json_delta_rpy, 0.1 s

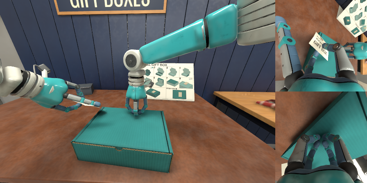R 508 5 99, 1 0 -100, -100 8 -1, 13, tips 0 -13 123, 13 0 123, 0 13 123, -13 0 123. L 467 211 175, 70 -28 -65, 61 -24 76, 13, tips 0 12 123, 94 0 110, 0 -14 123, -94 0 111. Base. Head 0 22. Camera 169 0 331, 93 0 -37, 0 -100 0

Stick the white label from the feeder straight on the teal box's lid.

{"right": {"grip": 0.11}, "left": {"position": {"x": 4.4, "y": 8.3, "z": 0.7}, "rotation": {"roll": 0.0, "pitch": 0.3, "yaw": -0.6}}}
